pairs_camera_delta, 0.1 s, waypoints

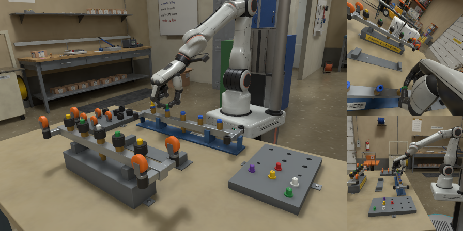R -30 -29 991, -1 95 31, -91 12 -40, 0, tips 25 50 154, 26 79 157, 9 64 90, -14 61 80, -31 59 72. Base. Camera 402, -5 -94 -33

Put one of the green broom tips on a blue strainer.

position x=+1 y=+2 z=+1 rotation rx=+0.5 ry=+0.0 rz=+0.3 grip=+1 thumb thumb_x=+0 thumb_y=-2 thumb_z=+0 index index_x=+0 index_y=+1 index_z=+0 middle middle_x=+0 middle_y=+0 middle_z=+0 ring ring_x=+0 ring_y=+0 ring_z=+0 little little_x=+1 little_y=+0 little_z=+1 | base forward=+0 left=+0 turn_left=+0.0
